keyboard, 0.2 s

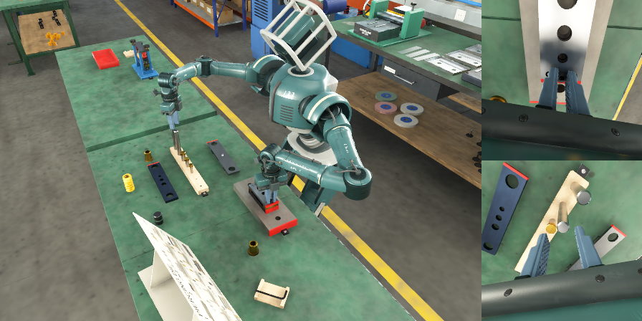R -328 875 1434, 0 100 0, 30 0 95, 36. L 75 982 1046, 0 100 0, 95 0 31, 12. Base. Camera 1067, -2 61 80, 100 4 0

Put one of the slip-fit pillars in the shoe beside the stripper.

L> e14 x12
